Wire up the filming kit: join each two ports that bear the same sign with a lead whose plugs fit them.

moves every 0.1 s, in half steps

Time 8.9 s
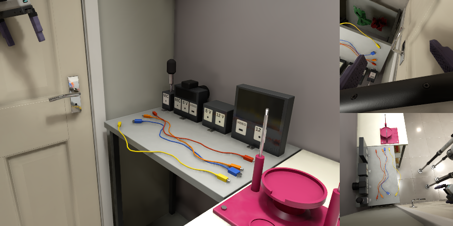C520 R388523472520597512405516527110e320503405

hold
B502497500
B509490500
B518481499
B526472499
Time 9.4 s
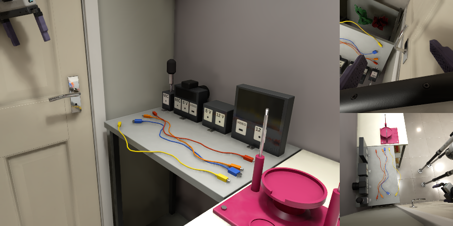C520 R394523473521597512405517527110e324503405

B531466499
B534462499
B535462499
B532465499
B527471499
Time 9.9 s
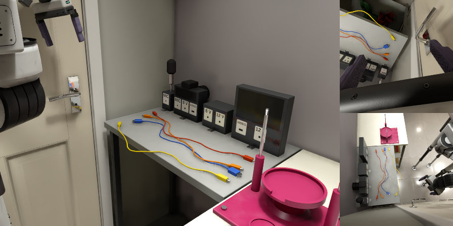C520 R418523476520597512405516527110e349503409

B519480499
B509490500
hold
hold
hold
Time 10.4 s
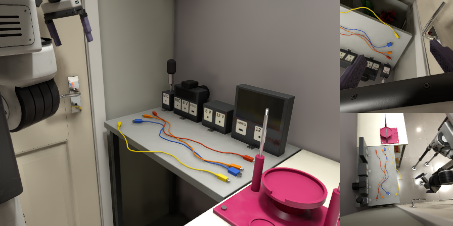C520 R424523476520597512405516527110e356503410

hold
hold
hold
R512508503498484501460
R527518507495468503460
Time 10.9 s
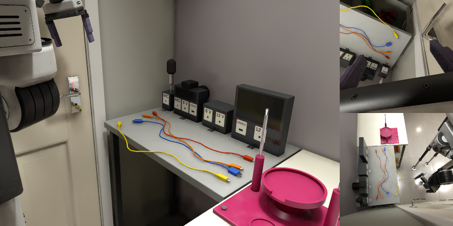C520 R426524477519597512404516521109e356502410

R541528508493454502460e519488525
R545532511493448502460e521496534
R547534511491444502460e524506547
R548534514491442502460e528500546
R548534514490440500460e529498542
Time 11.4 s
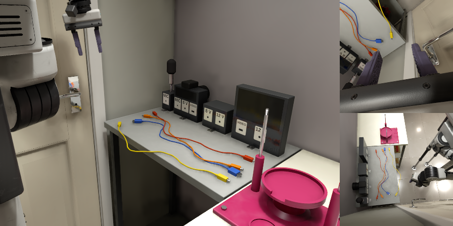C520 R438532480511599512404514474046e362501419

R546534515490440500472e530504544
R545534517490440498500e529504542
R545536517493440496500e529510544
R545536519493440496500e529516544
R543536519493440496500
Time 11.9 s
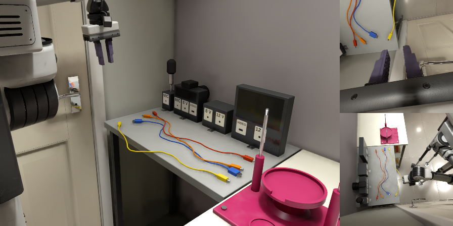C520 R449541484508599508430512429025e369503429

R542534521491440494500
R542534522494440492500e529510534
R541534524494440492500e524526537
R541536524496442493500
R541536526496442491500
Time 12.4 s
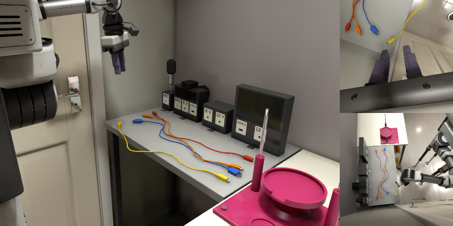C520 R460550489510599507475509404025e376506438

R539534526496440491500
R536536529498440489500e522500518
R536536529498440489500e523498516
R536536531500442490500e523498516
R535534533500442490500e524502518
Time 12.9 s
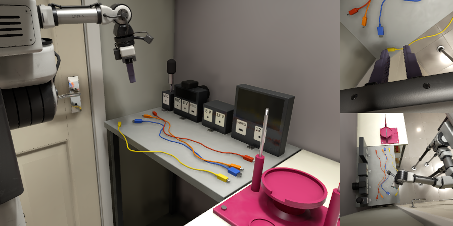C520 R468558496514598510522507403025e382507443

R533534535502440490500e526502519
R532536537502440490500e527500517
R530536536504440491500
R530536538504440491500
R528536538506442491500
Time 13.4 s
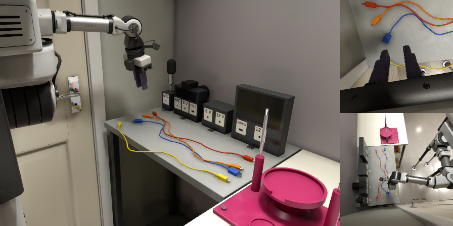C520 R477568506514597521571505430025e389507448

R527536540506442491500e537500519
R525536541508440492500e539496518
R525536543508440492500e544500521
R522536544510440494500e548506522
R520536544510440494500e552508523
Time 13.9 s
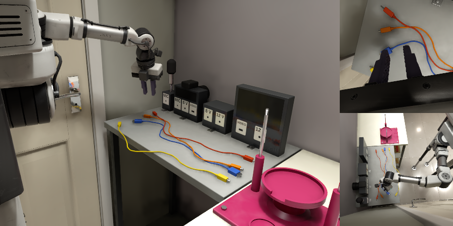C520 R483576515507595531595503469025e400508453

R518536544509440496500e556510522
R518536544509442496500e560514523
R516536543511442498500e565516522
R514534543511444498500
R513530538508450500500
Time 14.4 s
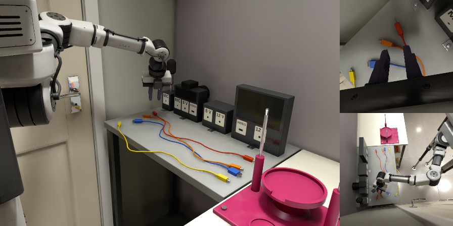C520 R488586527490592539597501524025e416512459

R511524531508460500500
R506514518506476499500
hold
hold
hold
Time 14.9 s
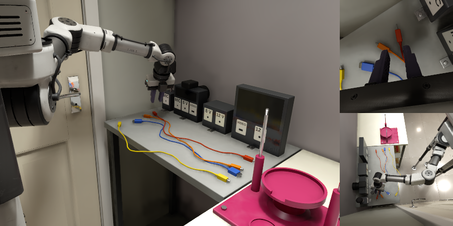C520 R489589530484591539593500538025e422516461

hold
R496524516
R493548529e513528507
R491568537
R495566536
R495558528
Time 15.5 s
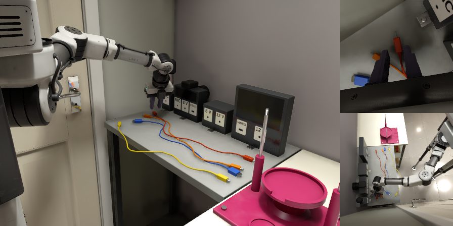C520 R487600537484591539593500538025e425523462

R496546517
R496526507
R500512502
hold
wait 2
R500500500
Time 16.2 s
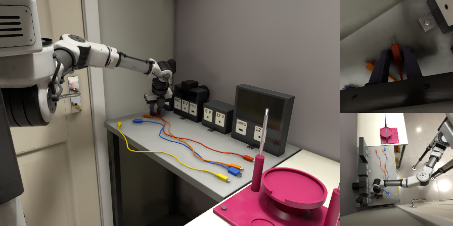C520 R487607539484591539593500538025e427528463

R500506500
R500510500
R500512500
R500500500
hold
hold
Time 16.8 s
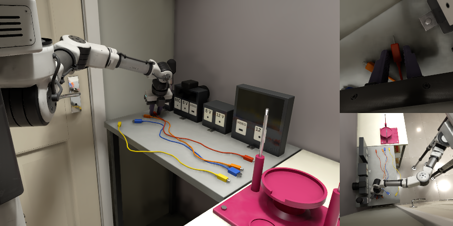C520 R487607539484591539593500538025e427528463

hold
hold
hold
R500500500500500500475
hold
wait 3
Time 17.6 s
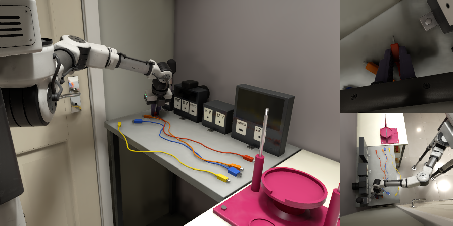C520 R487607539484591539593500538012e427528463

hold
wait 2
R502486499500514502500
R505470497500528502500
R507454496500542500500
R508450494499548498500
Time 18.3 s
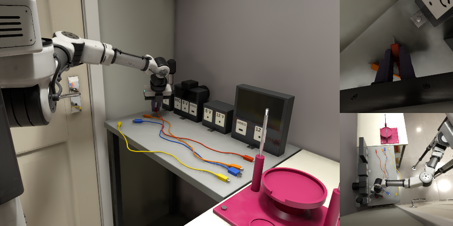C520 R488601538492590542598500518012e422526462

R505452497498554500500e453472489
R501456504500556500500e455478489
R493466513500558500500e459492492
R487476520500556500500e459506492
R484484525500556500500e465516494
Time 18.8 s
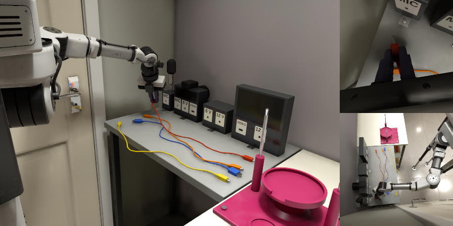C520 R487592541513591540595500470012e411522460

R486488525500556500500
R491498527500556500500
R500506527500554500500
R511518523500548500500
R518522519500538500500
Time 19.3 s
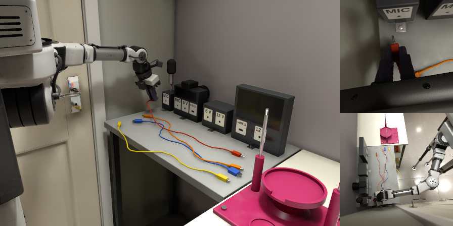C520 R486592547528591532575500434012e409531461

R518522512500528500500
R515516508502520500500
R507508504
R503502503500504500500
hold
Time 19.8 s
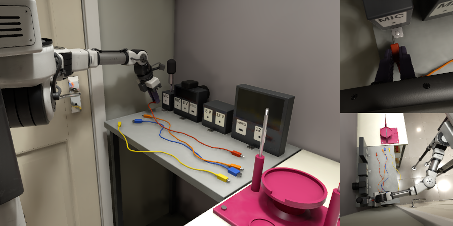C520 R489596549533590527564500423012e413536462

R500500500
hold
R502500500
R506502501
R510504502
R511504505e514494501
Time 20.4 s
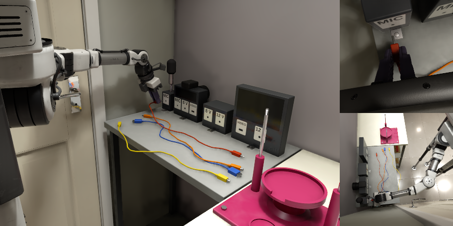C520 R490596549533591527564500423012e414536462

R511504505
R511504505
R511506505
R511504505
R511502507
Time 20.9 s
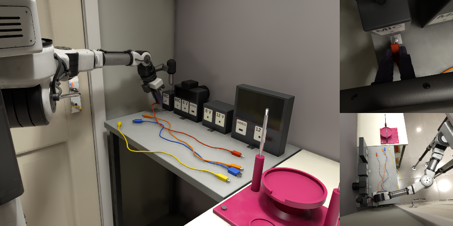C520 R493597550533591527564500423012e418536463

R509500506
R510500509
R508500508
R510500509502500499500
R512502509
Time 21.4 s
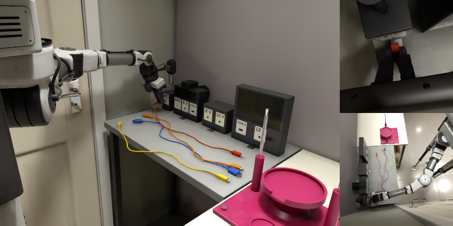C520 R494597552533591527564500423012e422537463

R516502512
R517502514503500497500
R517502514
R519502515505500495500
R522502518
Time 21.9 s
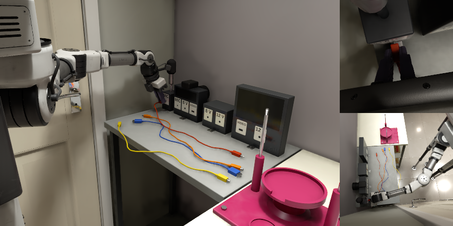C520 R495597552533591527564500423012e424538463

R524502520
R524502520
hold
R501504502500500500500
R504502501502500499500
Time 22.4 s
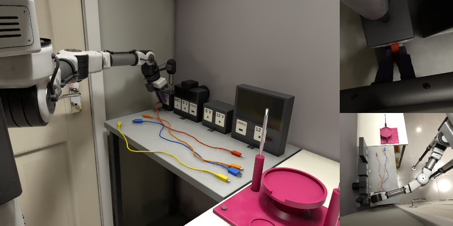C520 R496597553533591527564500423012e426538463

hold
hold
hold
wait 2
R509502504
R513502507
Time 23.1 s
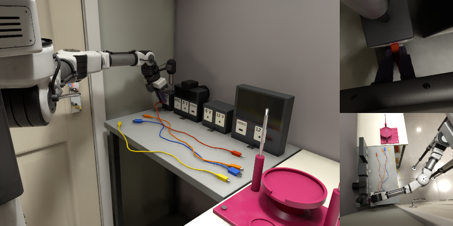C520 R496597553533590528564500423012e425538463

R514502510
R514502510
hold
hold
R507502504500498500500
R502502500499498504500
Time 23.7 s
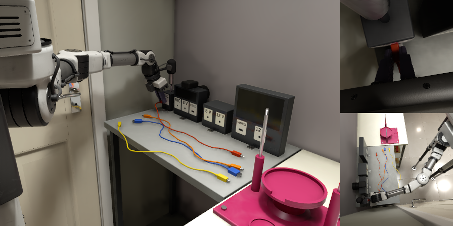C520 R496597553532591527564500423012e426538463

R502502499
R502502499
R502502499498500500500
hold
hold
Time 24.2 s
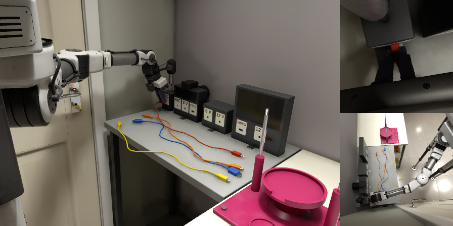C520 R496597553531591526564500423012e426538463

hold
R502502499500500502513
hold
hold
R502502499498500500500
hold
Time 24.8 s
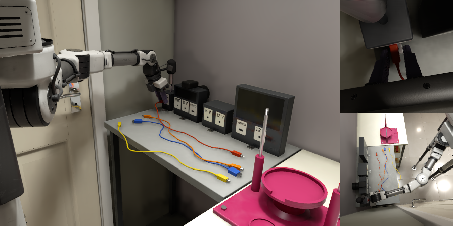C520 R497597553531591526564500423025e427538463

hold
hold
hold
R502476484500506500500
R509454463500516500500
R529448433500528500500e456466494
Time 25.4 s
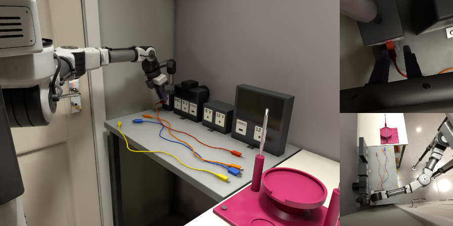C520 R498592549533591524559500419025e423536463

R554464406498540500500e465474494
R563480394498546500500e470488495
R568486389498548500500e484494498
R571492385498548500500e492498498
R571496385498548500500e504502501
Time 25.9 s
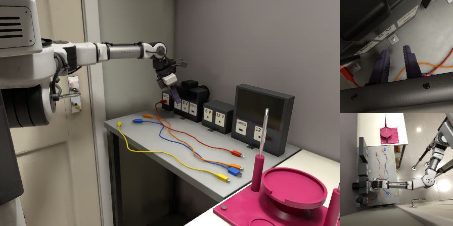C520 R514587521540591509523499403025e417532462

R570502387498548500500e514508503
R570506387498550500500e518510502
R571508385498550500500e530512505
R569508385498548500500e532508504
R566508386500548500500
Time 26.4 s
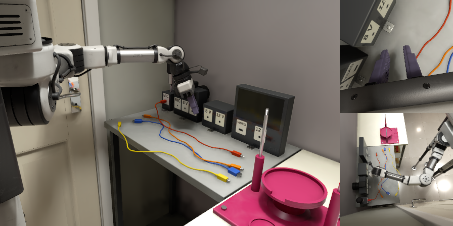C520 R531589492540591491482499402025e422533463

R566508386500548500500
R568504387498548500500e553514502
R566508388498548500500
R565508392498546500500e566508499
R560508397500544500500e569510496
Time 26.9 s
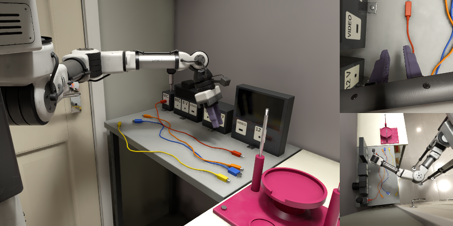C520 R547590464533591476444498417025e436537463

R552504412500538500500e563504495
R542502430498530500500e549506493
R522502458498518500500
R508502483
hold
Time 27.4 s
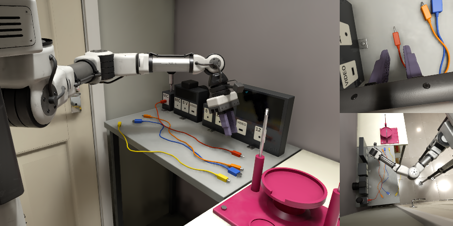C520 R554591452528591470429498429025e447538462

hold
R511526490
R517552481
R520568476500502500500e522532495
R514564483e515526496
